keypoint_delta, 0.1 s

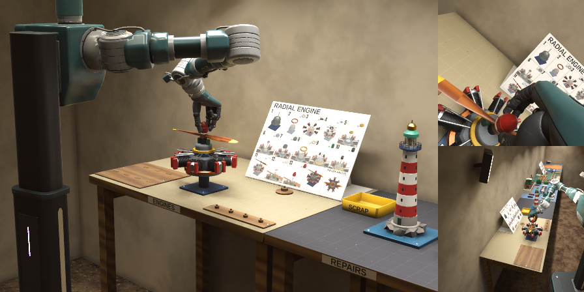R -47 419 2143, 0 100 -1, 66 1 75, 25, tips 14 26 124, 24 66 126, 6 65 125, -10 40 66, -22 39 59. Base. Camera 1433, 0 22 98, 100 0 0

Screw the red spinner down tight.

R499499501505501523498501475t503520495i499489497m500493498r500500498l501501498 B500500500
